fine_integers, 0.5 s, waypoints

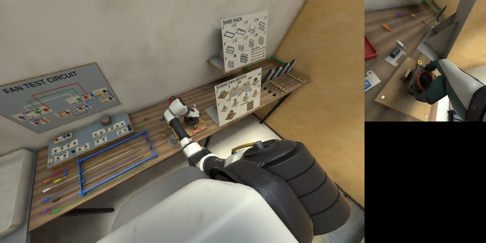R 457 -331 874, -1 0 -100, 0 -100 0, 71, tips 15 7 125, 24 92 126, 5 93 125, -10 42 56, -22 42 51. Base. Head -29 55. Camera 54 -37 1553, 50 -28 -82, -49 -87 0
45693,-33140,87360,-31402,9,165,7112,1533,658,12466,2445,9249,12550,543,9290,12521,-1039,4229,5601,-2182,4167,5124,0,0,0,-5074,9578

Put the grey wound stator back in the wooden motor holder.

45684,-33096,85947,-31412,16,160,5647,2036,6153,10685,2195,6113,12319,585,6437,12001,-1061,4256,5564,-2124,4121,5164,0,1,-4,-5077,9578
